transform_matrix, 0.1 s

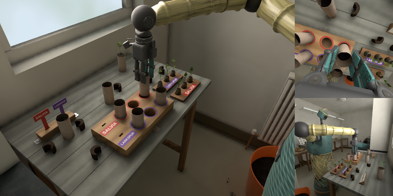R 720 -121 995, 0 0 -100, 5 -100 0, 42. Camera 258 434 1451, 49 -61 -62, -78 -62 0
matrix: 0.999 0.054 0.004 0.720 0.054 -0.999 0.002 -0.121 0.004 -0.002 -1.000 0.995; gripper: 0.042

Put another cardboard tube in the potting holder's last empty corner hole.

matrix: 0.999 0.055 0.003 0.720 0.055 -0.999 0.003 -0.121 0.004 -0.002 -1.000 0.991; gripper: 0.040
